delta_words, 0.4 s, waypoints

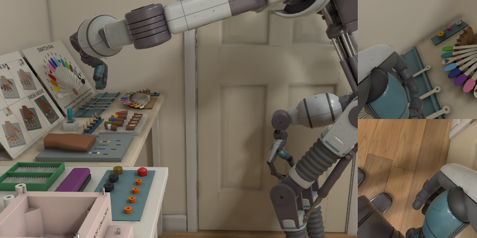R 483 758 1664, 58 77 -25, -72 63 29, 37, tips 21 29 153, 30 87 155, 6 87 154. L -335 344 1650, 1 100 4, -4 4 -100, 0, tips 24 -43 133, 27 -73 136, 9 -55 93. Base. Camera 1204, -1 28 96, 100 2 0

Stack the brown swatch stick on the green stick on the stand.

R right 0 close 1t500500500i500500499m500500500 L left 20 down 48 near 10 ccw 2 close 1t500500500i499500500m500500500 B500500500
